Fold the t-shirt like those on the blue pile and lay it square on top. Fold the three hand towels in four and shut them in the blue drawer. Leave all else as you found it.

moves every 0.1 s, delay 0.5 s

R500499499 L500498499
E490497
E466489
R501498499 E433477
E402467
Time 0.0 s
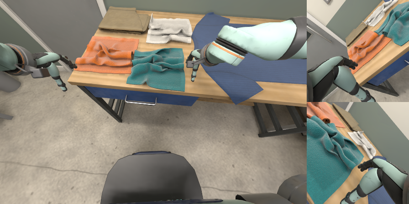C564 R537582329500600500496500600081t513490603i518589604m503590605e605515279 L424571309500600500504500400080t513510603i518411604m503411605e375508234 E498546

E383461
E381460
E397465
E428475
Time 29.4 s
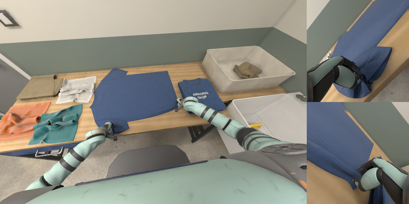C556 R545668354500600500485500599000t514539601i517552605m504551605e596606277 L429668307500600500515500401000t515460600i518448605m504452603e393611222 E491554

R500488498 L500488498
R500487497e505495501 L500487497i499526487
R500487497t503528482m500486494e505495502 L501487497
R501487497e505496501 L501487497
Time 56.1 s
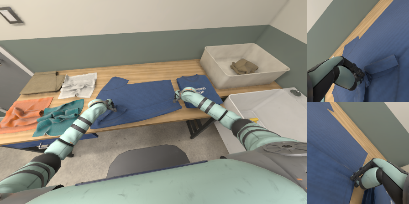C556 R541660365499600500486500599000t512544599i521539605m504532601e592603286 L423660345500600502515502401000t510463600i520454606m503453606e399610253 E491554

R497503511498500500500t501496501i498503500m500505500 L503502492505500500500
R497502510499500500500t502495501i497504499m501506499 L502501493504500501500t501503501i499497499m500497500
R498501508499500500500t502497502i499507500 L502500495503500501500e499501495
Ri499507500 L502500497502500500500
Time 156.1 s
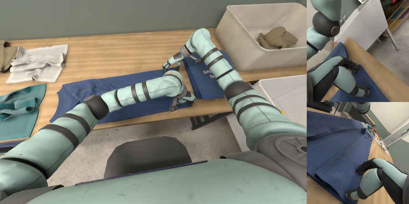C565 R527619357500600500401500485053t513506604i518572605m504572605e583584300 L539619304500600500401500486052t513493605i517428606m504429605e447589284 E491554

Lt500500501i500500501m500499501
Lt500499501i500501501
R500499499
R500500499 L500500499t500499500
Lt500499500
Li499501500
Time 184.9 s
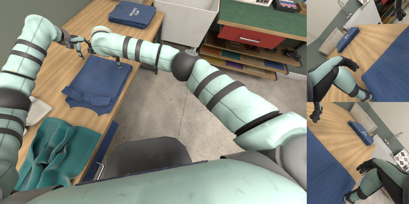C565 R459603358500600500523500597067t512500604i518579606m504579605e525560309 L407604372500600500469500405067t512501604i518421605m504421605e394570278 E491554

R504510503498501501500t500496500i500500499m500499500 L504509502498500501500t500499500i500501500m500501500
R504510503498501501500t500498500i500499500m500497500 L504509502498500501500t500489499i500509499m500506499
R505510503498500501500m500499500 L504509502498500501500t499506500i500497500m500500501
R505509503498500500500t500499500i500499500m500498500 L504509503498500501500t500503500i500498500m500502500
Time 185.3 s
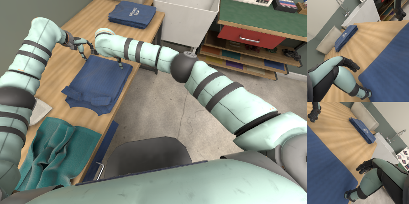C565 R460608360499600496524504597055t513508605i518575606m504576605e524561308 L408608374499600497470497405059t513496605i517425606m504423606e397570280 E491554

R504507503498501500500 L504507502498500501500t500506500i500496500
R503505501 L503505500
L502501499499500501500
R502499499500500501500
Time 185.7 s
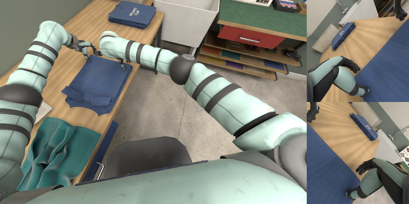C565 R461613362498600493525507596053t513507605i518573605m504573605e524563307 L410613375498600493470493405045t513488605i517432605m504428605e401570283 E491554

hold
hold
R501498498
hold
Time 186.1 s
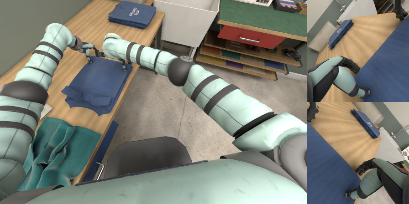C565 R462617363498600490526510596052t513507605i518572605m504572605e522564306 L410617376497600491470490405051t513493605i518429605m504429605e405570285 E491554

hold
R502498498
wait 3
R501499498 L501499498
R501501498 L501501498
R502502498 L502501498
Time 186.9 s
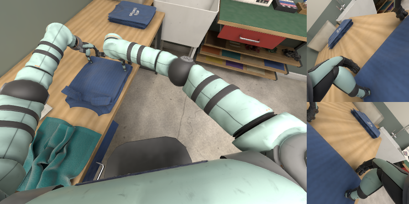C565 R462617363497599490526510596052t513507605i518572605m504572605e523564306 L410617376497599490470490405052t513493605i518429605m504429605e405569286 E491554

R502501498 L502501498
R502501499 L501502498
R502502499 L501502498
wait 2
Rt500501500 L501499499501500500500
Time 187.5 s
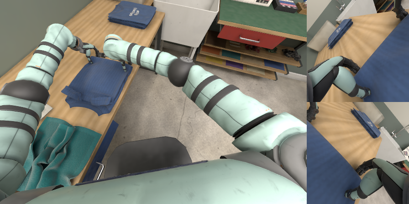C565 R462618363497599490526510596052t513507605i518572605m504572605e522564306 L410617376497599490470490405052t513493605i518429605m504429605e405570286 E491554

Lt499499500
L501499498
hold
hold
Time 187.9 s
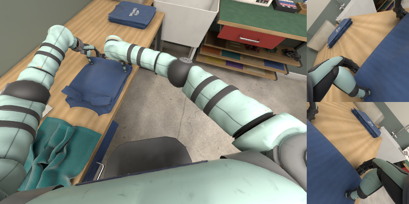C565 R462619363497599490526510596052t513507605i518572605m504572605e522565306 L410619377497599490470489405052t513493605i518429605m504429605e406570286 E491554

R501499498t500503500i500497500m500497500 L501499498t500497500i500502500m500502500
R501499497t500505500i500496500m500498500 L501499497t500492500i500505500
R501500497t501518498i500488499m500494499 L500499497t500498500i500502500
R501500497t500504500i500496500m500496500 L500499497t500495500i500505500m500505500
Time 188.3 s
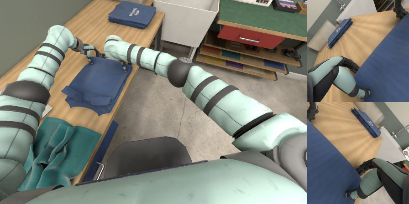C565 R462619363497599490526510596052t513507605i518572605m504572605e522565306 L410619377497599491470490405052t513493604i518429605m504429605e405570286 E491554

R501500497t500504500i500497500m500495500 L500500497t500495500
R501500498t501513498i500492499m500495500 L500500497i500505500m500505500
R501500497t502528492i499481496m500491498 L500500497t500496500i500504500m500505500
Rt504540484i499473491m500486496 L500500497t500496500i500505500m500505500
R502500498t504536484i499477491m500486496 L501500497t500496500m500504500
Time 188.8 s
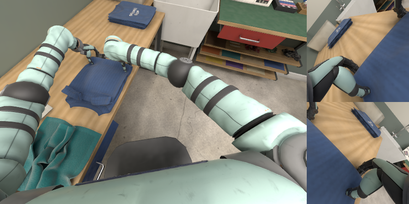C565 R462619362497599490526510596041t513513604i518565605m504568605e522565306 L410619376497599491470490405047t513491605i517432605m504430605e405571286 E491554

R501500498t503524488i500482493m500488497 L501500497t499496500i500505500m499505500
R501500497t503518492i501485495m500493499 L500500497t500495500
R501501497t502517493i501486496 L500500497t500495500i500505500m500505500
Rt501516494i498487496m500494499 L500500497t500495500i500504500m500504500
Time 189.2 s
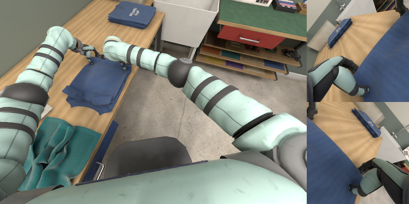C565 R461619362497599490526510596018t513526602i517554603m504561604e522565306 L410619375497599491470490405038t513488605i517437605m504437605e404571285 E491554

R501500497 L500500496t500492500i500505500m500505500
R501500496t501515494 Lt499494500i500505500m500504500
R501501497t502518492i498484494m500492498 L500501497t500492500i500506500m500505500
R501501497t503525486i498478490m501489496 L500501497m500504500
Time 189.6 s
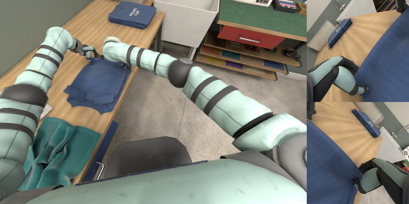C565 R461619361497600491526510596004t515535601i520549603m504553603e523565306 L410619375497600491470490405031t513485605i517441605m503441605e403572284 E491554

R501501497t503527484i499477489m501488495 L500501497t500493500i500506500m500505500
R501501497t504529483i500476488m501488495 L500501497t500486496i500509497m500505498
R501501497t504529482i499476488 L500502497t502471489i499519492m501510496
R500501497i499475488 L500502497t505459479i499526486m501514493
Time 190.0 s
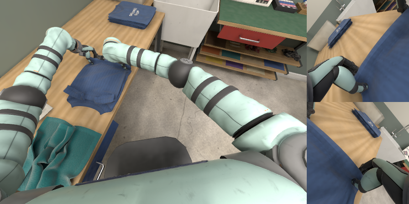C565 R461619360497600491526510596004t514535602i518550604m503552604e523566306 L409618374497600491470490405023t513481605i517446606m503446605e402572283 E491554

R500501497t504530481i499475487m500488494 L500501497t505462479i499523487
Rm500487494 Lt505466480
R501501498i499475487 Lt505466480i499523487m499511494
Li499524487
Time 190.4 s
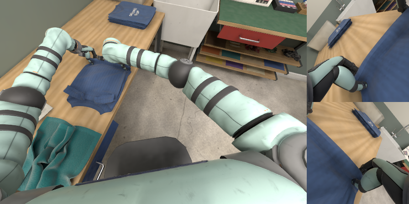C565 R461619360497600491526510596003t514535602i517549604m504551604e523566306 L409618373497599491470490405012t513476605i518452605m503451605e401573283 E491554

Lt505465479i498525487m500512494
Ri499474487
Lt505464479i498526486m504512495
Rt504531481
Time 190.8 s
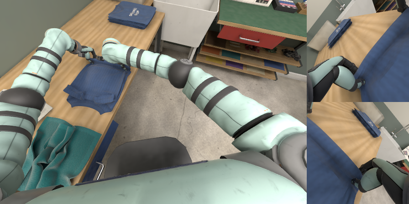C565 R460619359497600491526510596003t514535602i518549605m504551604e523566306 L409619372497600491470490405003t513470603i517454604m505454604e400573282 E491554

Ri499474486 Lt505463478i498526485m503512494
Rm500487494 Lt505462478i498526485m504513494
Lm502513493
Li498527485
Lm502514492
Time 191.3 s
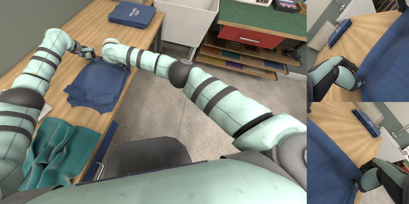C565 R460619359497600491526510596003t514534602i517549605m504550605e523566306 L409618373497600491470490405003t513471604i518455605m501455604e400573282 E491554

Lt505462477i498527484
R501499498 L500500498500498500500i498527484
R501496497500499499500 L500496497500496500500t505461477i498528484
R500491496t504532480 L499492496500495500500
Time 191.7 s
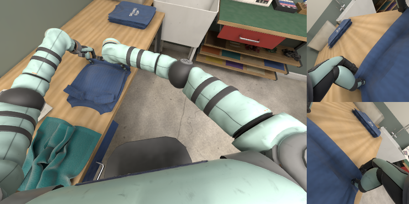C565 R460619359497600491526510596003t514534602i517549605m505550605e523566306 L409618373497600491470490405003t513471604i517455605m503456605e400573282 E491554

R500487495 L499488495501497500500
R500484494501500500500 L500484495
R501481494502500500500e502491504 L500481495502500499500t506460476
R501479495502500499500 L500478495
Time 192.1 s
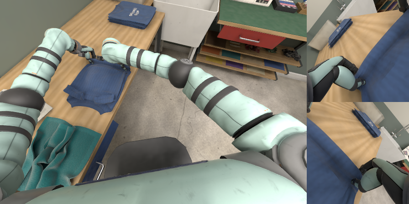C565 R460618359497600491526510596003t514534602i517549605m505550605e523566306 L409618372497600491472490405002t513471604i517455606m502456605e400573282 E491554

R500477495502500499500 L501477494502500500500
R500475495502500500500 L500475495502500500500
R501473496502500500500 L500473496502500499500
R501472497503500499500 L500471496503500499500
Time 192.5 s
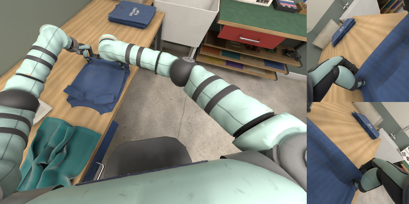C565 R460613357498600492525509596003t514534602i517548605m505550605e524565307 L409613371498600492475492404002t513471604i517456606m502456605e397573279 E491554

R501471496503500499500 L501470496503500499500
R501471496503499499500 L501470496503499499500
R502471497503499499500 L501471496503499499500
R502471497503500499500 L501471496503500499500
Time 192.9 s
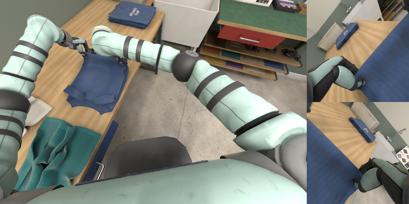C565 R460603356499600495525505597003t514534602i517548605m505550605e525561309 L408603369498600495475495403002t513471604i517456606m502456605e393571277 E491554

R502471497503500499500 L502470496504500499500
R503471497503499499500 L501470496504499499500
R503471497504499499500 L502471496503499499500
R503471498504499499500 L502471496503499499500m503514492
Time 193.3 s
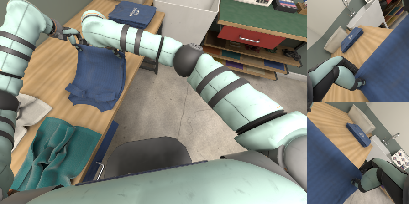C565 R460591355500600500524500597003t514534602i517549605m505550605e526556310 L408591368500600500476500403002t513471604i517455606m502456605e390567276 E491554

R503471499504499499500m499487493 L502471496504499499500
R503471499504499499500 L503470497504498499500
R503469499504498499500e501481501 L503469497504498500500i497528483
R504468500504498500500e504474501 L504468497504498500500
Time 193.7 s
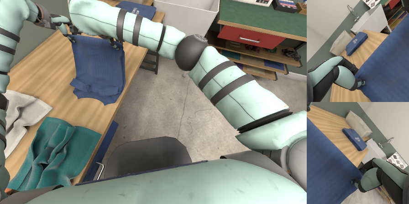C565 R460578354502600505523495597003t514534602i517549605m505550605e526550311 L408578367501600505476506403002t513471604i517455606m502456605e387562275 E491554

R506468502504498500500e505475501 L504468497504498499500
R506467502505497499500 L504466498505497499500
R507468503505497499500 L505468498505497499500
R507468504505497499500 L506468498505497499500
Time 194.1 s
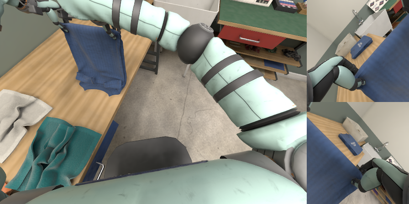C565 R461566355503599511521489597003t514534602i517549605m505550605e526544311 L409566366503599511479511403002t513471604i517455606m502456605e386558275 E491554

R508471505505496499500 L507470498505496499500
R508473505505496500500 L507473498505495499500
R509476506505496500500 L507476498505495500500
R509480506504495499500 L508480498505496500500
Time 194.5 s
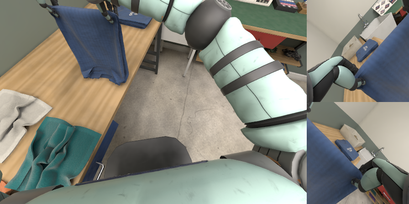C565 R462552356504598518517482597002t514534602i517549605m504550605e528533312 L410552365503598518483518403002t513471604i518455606m502456605e385552275 E491554

R510485506504495500500 L509484498504496500500
R511488508505495500500e511505504 L510487498504495500500
R513489509505494500500e511507505 L512489499505494500500
R515490511504494500500e517504504 L514489499505493500500
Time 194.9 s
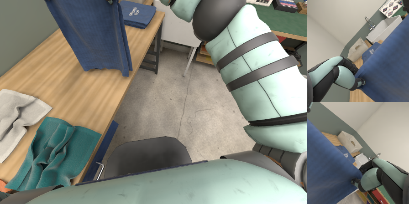C565 R465540359503597525512475596002t514534602i517549605m504550605e531528312 L413540365503597525489525404002t513471604i518455606m502456605e385546276 E491554

R516490513504493500500e519503504 L516490499504493500500
R518491514504492500500 L518490500504493500500
R519492516504492501500 L520491501504492500500
R520492518504492501500i499473485 L522492502504491500500
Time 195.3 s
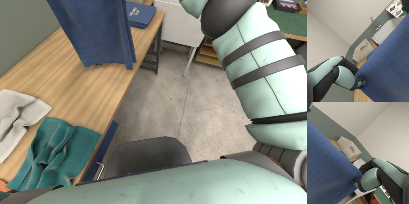C565 R469534364502595532504468595002t514535602i517549605m504550605e535527313 L416534365501595532496532405002t513471604i518455606m502456605e386544277 E491554

R522492518504491501500 L524493502504491501500
R522493519504491501500 L524493502504491501500
R521494518504491501500 L524494502504491501500
R520496517504491501500 L523495502503491501500
